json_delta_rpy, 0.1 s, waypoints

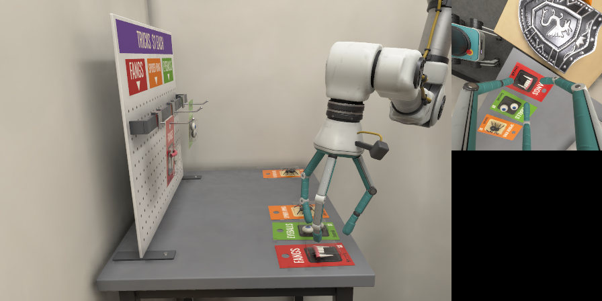R 466 -48 878, 13 -5 -99, 94 -31 14, 68, tips 0 -40 199, 35 20 200, -35 20 200. Base. Camera 808 487 1192, -28 -93 -25, -95 30 -5

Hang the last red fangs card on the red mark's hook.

{"arm": {"position": {"x": 2.1, "y": -0.3, "z": -33.1}, "rotation": {"roll": 2.5, "pitch": 6.4, "yaw": 0.1}, "thumb": {"thumb_x": 0.0, "thumb_y": 0.7, "thumb_z": 0.1}, "index": {"index_x": -0.5, "index_y": 0.8, "index_z": 0.0}, "middle": {"middle_x": -0.5, "middle_y": 0.6, "middle_z": 0.0}}, "base": {"forward": 0.0, "left": 0.2, "turn_left": 0.0}}
